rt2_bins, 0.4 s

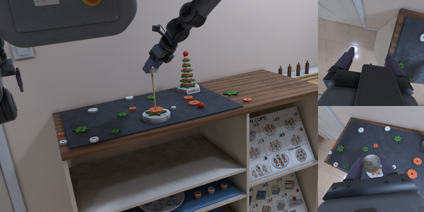R 371 -332 231, 61 36 -71, 50 -86 0, 53. L 511 227 210, 29 0 -96, 0 -100 0, 94. Base. Camera -824 73 513, 89 -31 -34, -36 -93 -10

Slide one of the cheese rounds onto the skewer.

0 128 128 99 128 128 128 120 128 128 128 128 128 128 0 128 128 128
